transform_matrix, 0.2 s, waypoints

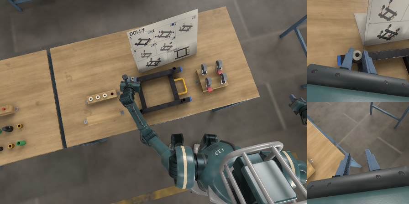R 393 -421 1060, 64 -25 -73, -36 -93 0, 38. L 526 480 951, 73 -3 -68, -3 -100 0, 23. Base. Camera 196 344 1990, 17 0 -98, 2 -100 0
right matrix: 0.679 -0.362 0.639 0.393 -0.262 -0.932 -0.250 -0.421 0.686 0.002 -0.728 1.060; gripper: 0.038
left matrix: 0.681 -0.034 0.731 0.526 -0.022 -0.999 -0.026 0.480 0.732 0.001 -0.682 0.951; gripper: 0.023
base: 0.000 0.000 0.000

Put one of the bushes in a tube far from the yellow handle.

left matrix: 0.682 -0.035 0.731 0.526 -0.023 -0.999 -0.026 0.480 0.731 0.001 -0.682 0.951; gripper: 0.036
